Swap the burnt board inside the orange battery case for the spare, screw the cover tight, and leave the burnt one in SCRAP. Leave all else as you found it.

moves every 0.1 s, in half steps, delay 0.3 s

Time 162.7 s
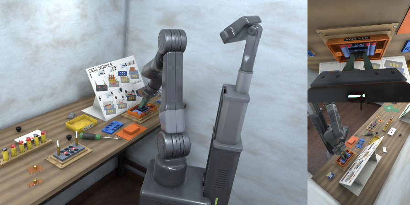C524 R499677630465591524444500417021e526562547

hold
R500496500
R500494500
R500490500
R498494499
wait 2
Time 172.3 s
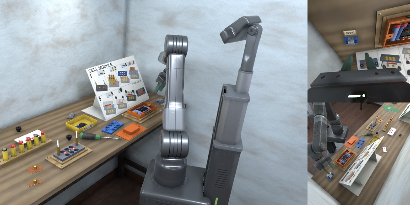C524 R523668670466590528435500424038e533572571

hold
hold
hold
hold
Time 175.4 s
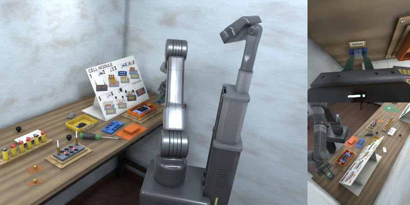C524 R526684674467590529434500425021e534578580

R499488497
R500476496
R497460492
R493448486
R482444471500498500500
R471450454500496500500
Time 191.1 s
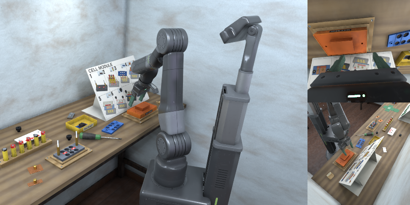C524 R487669619472594520444500417075e524559536

R414500424492500493500
R412500429493498491500
R407502436493498491500
R402502445492500493500
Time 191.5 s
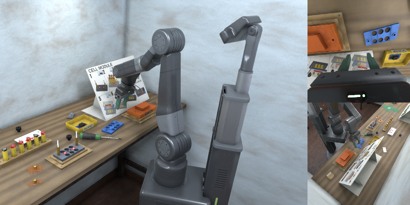C524 R467669603479596515443501418050e520558530

R397500456492500493500
R396500470492500493500
R396500485492500493500
R400500507494500493500
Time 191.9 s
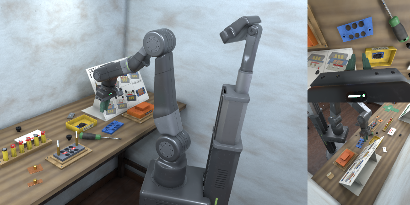C524 R447669589486598510444501417020e511560529

R406500529495500491500
R413500549495500491500
R419502560494500493500
R433504559495500496500
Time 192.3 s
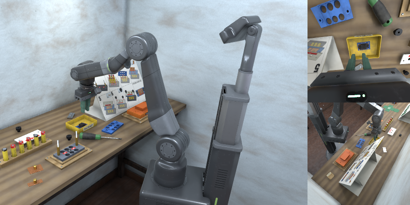C524 R423669586493600505444500417020e493567534

R448504548497500497500
R466504531
R480504518
R493500508500500500500
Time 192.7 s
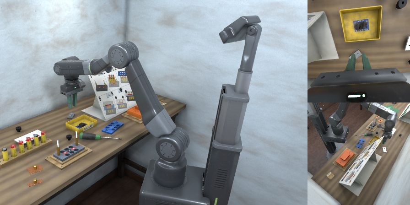C524 R407670596499600501444500417020e475580544

hold
hold
hold
hold
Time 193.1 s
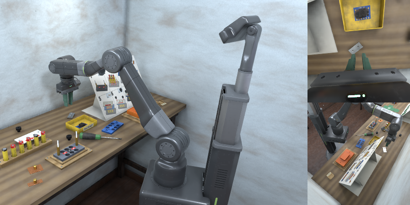C524 R400671603500600500444500417020e470586548

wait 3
R506506496
R509516495
R512530492
R512542492
R509546493
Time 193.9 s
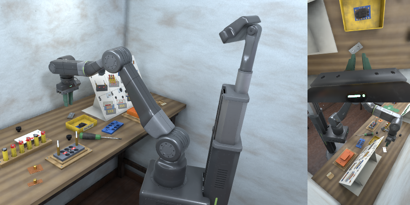C524 R400672603500600500444500417020e470586548

R506544496
R503532497
R503522497
R501512498
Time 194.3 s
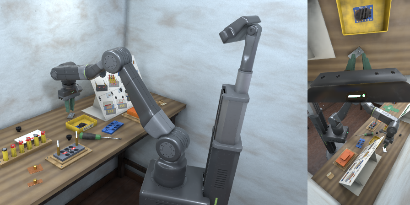C524 R402680601500600500444500417020e469586548

R501506498
hold
hold
R501498498499500502480
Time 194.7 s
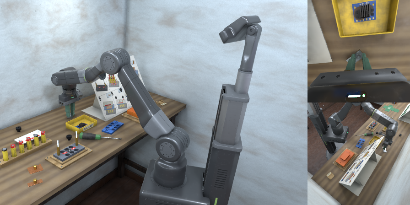C524 R402686601500600500444500417020e468588549

hold
hold
hold
hold
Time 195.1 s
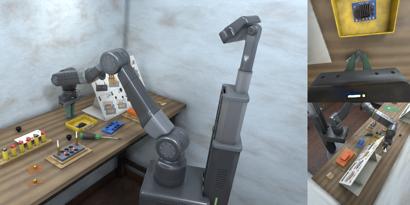C524 R402686601500600500444500417020e468588549

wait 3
R503492499
R503486499
R503470499
R502452496
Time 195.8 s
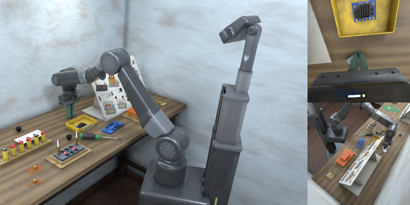C524 R402686601500600500444499417008e468588549

R507436492
R517432485
R540448465
R562470443
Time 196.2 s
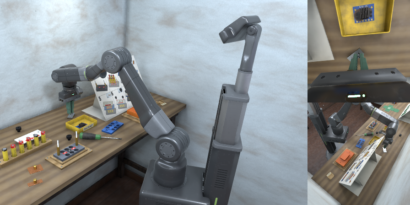C524 R403680601500600500444499417008e470586548

R580486431
R590494433
R601498455
R607500481
